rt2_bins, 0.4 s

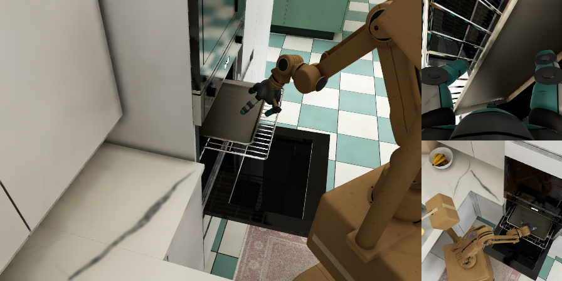R 607 116 53, 32 32 -89, 63 63 45, 120, tips 0 -52 120, 69 40 120, -69 40 120. Camera -274 791 874, 65 -35 -68, -47 -88 0

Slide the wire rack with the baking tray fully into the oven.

0 115 115 133 128 128 128 42 128 132 128 126 126 128 131 126 128
